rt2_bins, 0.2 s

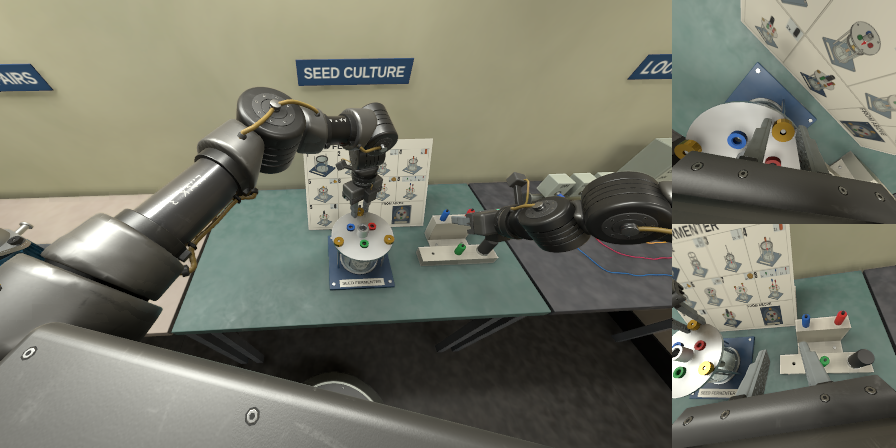R 577 -239 245, 65 29 -70, 40 -92 0, 42. L 624 39 166, 0 0 -100, 71 -71 0, 35. Base. Camera 126 15 685, 63 13 -76, 20 -98 0

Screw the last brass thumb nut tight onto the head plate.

0 128 128 128 128 128 128 157 128 128 128 128 128 211 174 128 128 128
